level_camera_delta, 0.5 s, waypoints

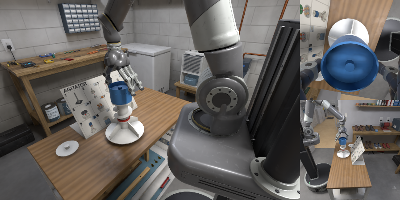R -151 308 685, 2 100 0, 88 -2 -47, 101, tips 0 -64 176, 30 105 172, 0 60 177, -30 95 176. Base. Camera 605, -1 49 87, 100 1 0

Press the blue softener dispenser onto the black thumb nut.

R499498499500500500512t500494501i500501500m500506500r500502499 B500500500
